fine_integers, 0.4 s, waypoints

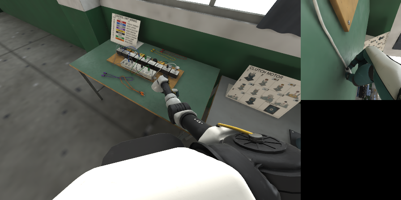R 460 -322 13, -61 -33 -72, 47 -88 1, 1, tips 14 36 124, 16 59 126, 7 45 63, -10 42 56, -22 41 51. Base. Head -12 57. Camera 64 -18 736, 52 -11 -85, -21 -98 0
46006,-32200,1314,26719,6573,-10749,113,1429,3588,12426,1562,5883,12569,673,4519,6324,-978,4190,5648,-2181,4143,5112,0,0,0,-2154,10018

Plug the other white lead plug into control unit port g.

46314,-31874,2523,26827,6439,-10580,0,1649,4881,12030,1864,4371,12066,673,4521,6222,-1073,4338,5507,-2155,4173,5069,8,-4,0,-2154,10018
